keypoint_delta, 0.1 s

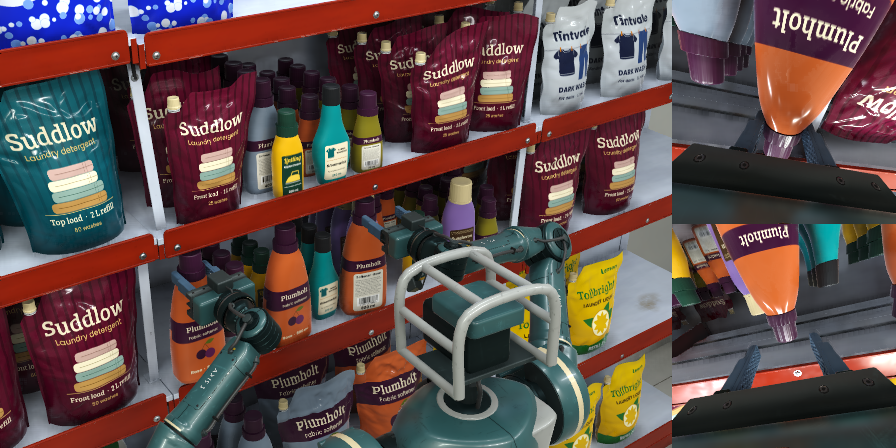R 98 831 1589, -53 0 85, -85 -1 -53, 69. L -253 835 1379, -63 -5 78, -78 1 -63, 49. Base. Camera 2121, 0 47 88, 100 0 0

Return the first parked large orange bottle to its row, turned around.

R489500516500500500500500499 L470500544508498506493498494 B500500500
